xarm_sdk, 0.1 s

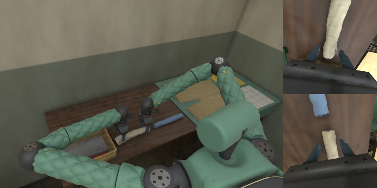R 623 68 45, 0 0 -100, -99 -15 0, 62. L 596 242 45, 0 0 -100, -99 -15 0, 62. Camera -224 486 1073, 72 -32 -62, -35 -93 7
right.set_servo_cartesian([622.9, 67.8, 44.7, -179.9, -0.2, -81.4])
right.set_gripper_position(476)
left.set_servo_cartesian([595.8, 242.4, 44.8, 179.8, 0.3, -81.4])
left.set_gripper_position(477)

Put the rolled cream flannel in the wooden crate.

right.set_servo_cartesian([622.1, 67.6, 31.2, -179.8, -0.1, -81.4])
left.set_servo_cartesian([595.0, 242.3, 32.1, 179.9, 0.3, -81.4])
